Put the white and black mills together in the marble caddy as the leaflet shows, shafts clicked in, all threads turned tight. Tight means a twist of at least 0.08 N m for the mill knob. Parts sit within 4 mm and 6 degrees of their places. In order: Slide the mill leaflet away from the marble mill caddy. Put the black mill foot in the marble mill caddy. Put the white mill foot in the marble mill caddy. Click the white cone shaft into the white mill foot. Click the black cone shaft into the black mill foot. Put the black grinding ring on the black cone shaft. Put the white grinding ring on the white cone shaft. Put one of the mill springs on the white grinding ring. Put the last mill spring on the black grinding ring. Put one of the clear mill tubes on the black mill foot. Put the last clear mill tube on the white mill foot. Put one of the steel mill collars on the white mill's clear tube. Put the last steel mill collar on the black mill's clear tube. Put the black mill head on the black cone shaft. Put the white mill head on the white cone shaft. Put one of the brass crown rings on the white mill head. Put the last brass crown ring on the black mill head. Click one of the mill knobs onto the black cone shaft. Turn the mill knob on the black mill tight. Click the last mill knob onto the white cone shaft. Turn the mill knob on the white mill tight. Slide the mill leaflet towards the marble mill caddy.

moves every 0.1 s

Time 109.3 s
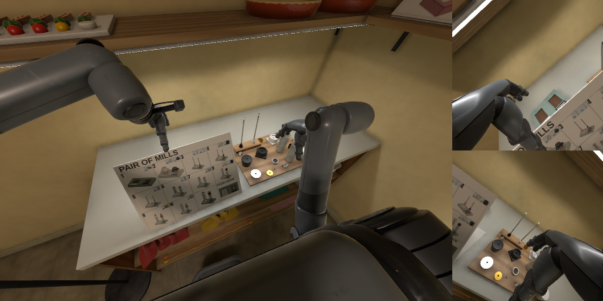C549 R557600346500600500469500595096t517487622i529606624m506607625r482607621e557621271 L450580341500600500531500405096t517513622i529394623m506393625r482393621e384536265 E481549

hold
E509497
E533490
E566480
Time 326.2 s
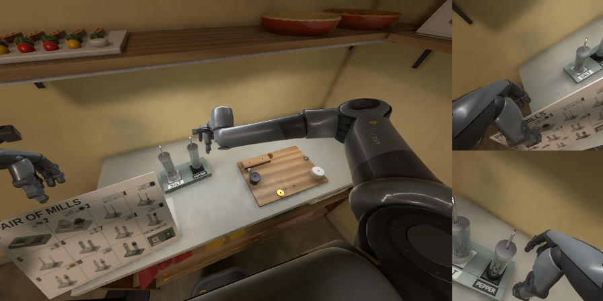C547 R476618372485599491464503593045t517504623i527589625m506544574r487540566e577551324 L388582300517594470549466420060t517491624i527415625m506415625r484415621e379522207 E484547

R543520489501488498500
R544520488501488497500
R544520487502489497500
R544518487502489497500
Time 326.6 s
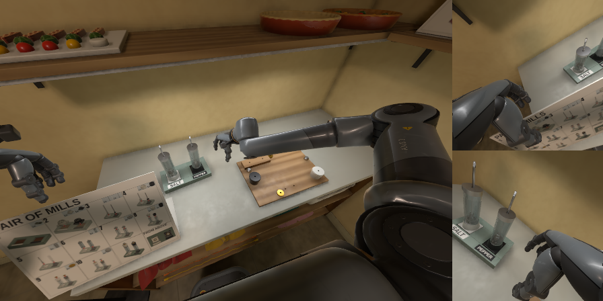C547 R497627366491599492446502584046t517504623i527589625m506544574r487540566e592549316 L387582300517594470549466420060t517491624i527415625m506415625r484415621e379522207 E484547

R544518487502490497500
R545518488503491497500
R545518488503492497500
R544518487503493497500e519491478
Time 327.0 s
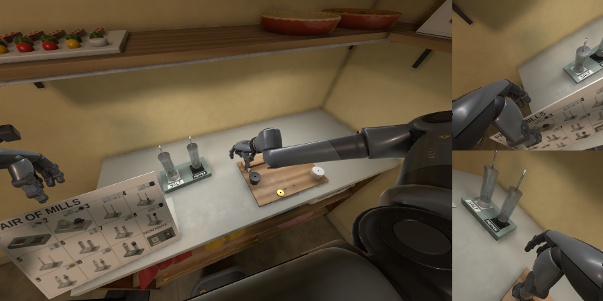C547 R515634361496600496436501577046t517504623i527589625m506544574r487540566e603546305 L387582300517594470549466420060t517491624i527415625m506415625r484415621e379522207 E484547

R543518487503493497500
R538516488502492497500
R532514490502493498500
R522512493502495498500
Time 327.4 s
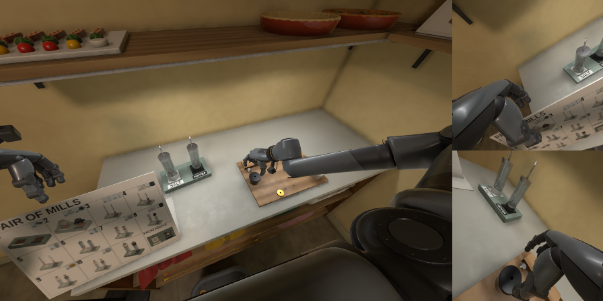C547 R533642356500600500428500569047t517503623i527589625m506544574r487540566e610543297 L387582300517594470549466420060t517491624i527415625m506415625r484415621e379522207 E484547

R513511495500497499500
R505506498
R501502500500500500500
hold
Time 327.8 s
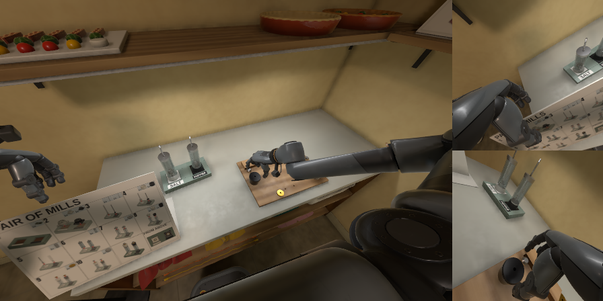C547 R535644355500600500426500568047t517503623i527589625m506544574r487540566e611544295 L387582300517594470549466420060t517491624i527415625m506415625r484415621e379522207 E484547

hold
R499506500t500502500i500498500
R498514499t500505500i500496500
R498517499t500502500i500498500
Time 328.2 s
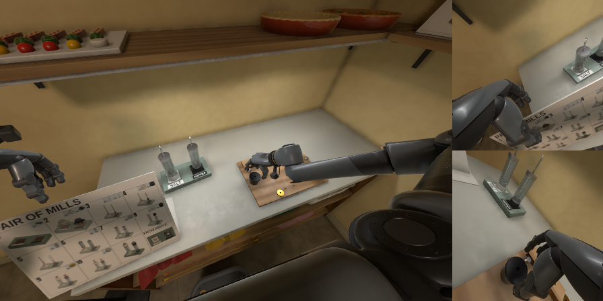C547 R534648355500600500426500568042t517506623i527587625m506544574r487540566e610546296 L387582300517594470549466420060t517491624i527415625m506415625r484415621e379522207 E484547

R499517499
R499516499
R500513499t500503500i500497500
R501507500t500505500i500495500
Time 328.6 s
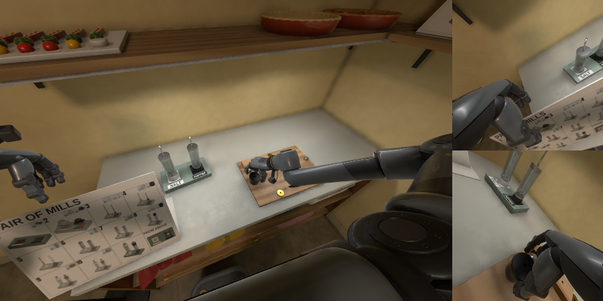C547 R534654355500600500426500568040t517507623i527585625m506544574r487540566e610552297 L387582300517594470550466420060t517491624i527415625m506415625r484415621e379522207 E484547

R500503500i500495500
Rt500504500i500495500
Rt500503500i500495500
Rt500503500i500495500
